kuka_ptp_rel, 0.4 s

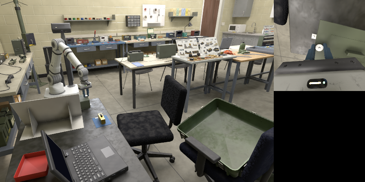R joints -34 21 111 0 48 -167, 453 269 791, -1 -1 -100, 37 -93 0, 25. Torso joints 305. Base. Camera 1983 175 1448, -86 34 -39, 37 93 -1

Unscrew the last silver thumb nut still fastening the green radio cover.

PTP_REL {A1 0.01, A2 0.07, A3 -0.01, A4 0.01, A5 -0.10, A6 1.14}
GRIP(35.3)
